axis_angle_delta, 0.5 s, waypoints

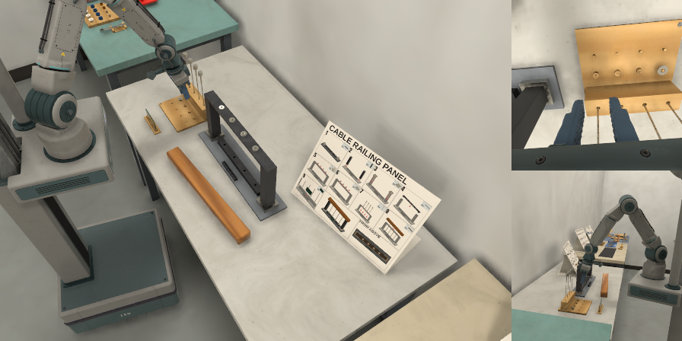R 475 204 154, 18 4 -98, -23 97 0, 29. Base. Camera 350 -1079 1220, 19 60 -77, 95 -31 0

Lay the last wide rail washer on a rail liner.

position: -1.1 13.4 -10.1; rotation: 0.60 0.80 -0.04 0.5; gripper: 3.2
base: 0.0 0.0 0.0
